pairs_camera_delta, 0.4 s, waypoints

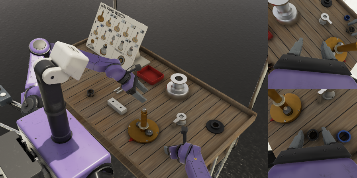R 177 263 1280, -15 9 98, 98 -13 16, 63. L 48 29 1421, 69 59 42, -11 66 -75, 63. Base. Camera 1070, 1 -75 -66

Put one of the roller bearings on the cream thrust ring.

R: position x=+0 y=+0 z=+0 rotation rx=+0.0 ry=+0.1 rz=+0.0 grip=-40 | base forward=+0 left=+0 turn_left=+0.0
